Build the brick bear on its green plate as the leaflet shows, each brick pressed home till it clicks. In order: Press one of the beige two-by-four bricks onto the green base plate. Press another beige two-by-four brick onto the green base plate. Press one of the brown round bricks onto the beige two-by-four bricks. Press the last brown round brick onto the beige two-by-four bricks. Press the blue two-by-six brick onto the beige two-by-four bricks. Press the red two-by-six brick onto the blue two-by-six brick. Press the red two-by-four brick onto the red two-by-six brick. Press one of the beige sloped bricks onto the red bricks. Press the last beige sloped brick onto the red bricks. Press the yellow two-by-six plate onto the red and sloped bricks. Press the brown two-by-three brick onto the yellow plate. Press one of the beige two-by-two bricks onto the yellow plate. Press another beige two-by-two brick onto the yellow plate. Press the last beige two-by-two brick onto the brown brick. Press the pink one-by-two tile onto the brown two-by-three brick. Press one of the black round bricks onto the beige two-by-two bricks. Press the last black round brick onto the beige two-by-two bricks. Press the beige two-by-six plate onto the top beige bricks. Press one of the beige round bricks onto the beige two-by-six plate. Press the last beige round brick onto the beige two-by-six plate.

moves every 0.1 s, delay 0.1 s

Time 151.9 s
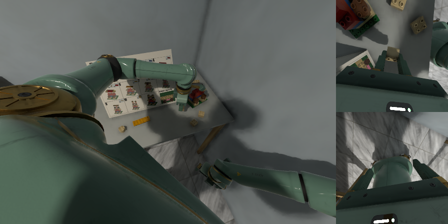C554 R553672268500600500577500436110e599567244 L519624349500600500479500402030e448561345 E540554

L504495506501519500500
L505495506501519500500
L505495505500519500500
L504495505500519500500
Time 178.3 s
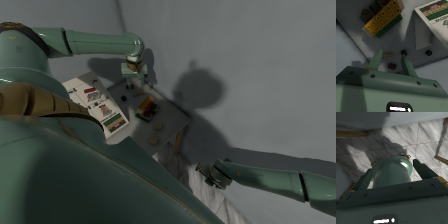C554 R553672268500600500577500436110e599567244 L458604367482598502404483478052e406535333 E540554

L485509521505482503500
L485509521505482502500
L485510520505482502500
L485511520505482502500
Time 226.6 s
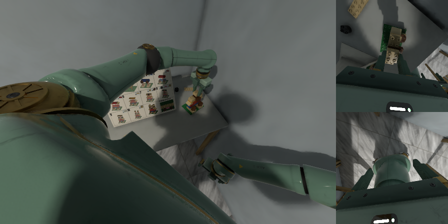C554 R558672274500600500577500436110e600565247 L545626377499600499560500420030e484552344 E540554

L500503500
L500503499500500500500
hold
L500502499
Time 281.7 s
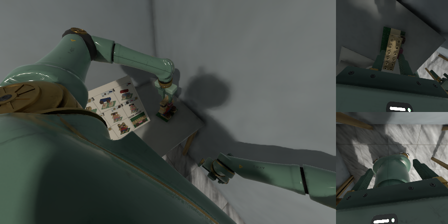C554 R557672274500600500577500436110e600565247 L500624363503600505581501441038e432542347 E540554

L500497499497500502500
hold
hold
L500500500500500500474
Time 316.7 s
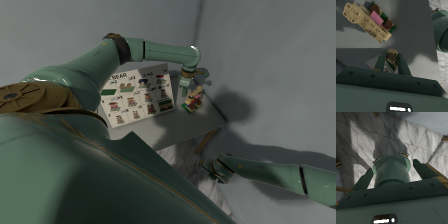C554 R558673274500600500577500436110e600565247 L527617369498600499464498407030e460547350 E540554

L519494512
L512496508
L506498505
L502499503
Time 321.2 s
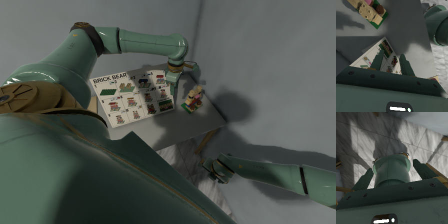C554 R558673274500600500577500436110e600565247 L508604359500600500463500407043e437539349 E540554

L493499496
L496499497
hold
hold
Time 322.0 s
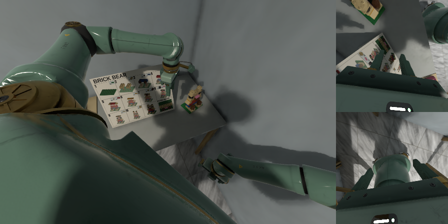C554 R558673274500600500577500436110e600565247 L504603357499600500463499407043e433539348 E540554

hold
hold
hold
hold
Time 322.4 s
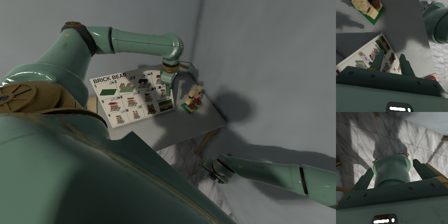C554 R558673274500600500577500436110e600565247 L504603357499600500463499407043e433539348 E540554

done
